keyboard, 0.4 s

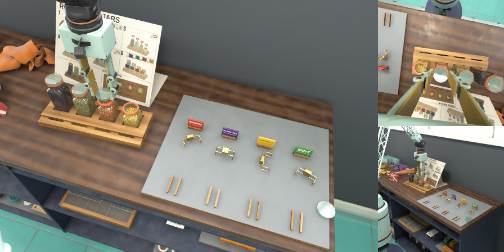R -252 676 675, 0 100 0, -97 0 24, 52. Base. Camera 1656, 3 78 62, 100 -4 0

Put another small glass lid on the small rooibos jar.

> f12 x5
